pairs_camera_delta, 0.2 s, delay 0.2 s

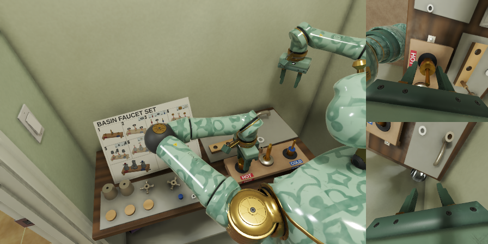R 459 -171 960, 11 71 70, -80 -36 48, 49. L 233 154 859, 10 71 70, -23 -66 71, 47. Base. Camera 1675, -10 -71 -70

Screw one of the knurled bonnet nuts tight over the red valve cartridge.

R: position x=+0 y=+0 z=+0 | L: position x=+0 y=+0 z=+1 rotation rx=-0.6 ry=-4.0 rz=-4.0 grip=-24 | base forward=+0 left=+0 turn_left=+0.0
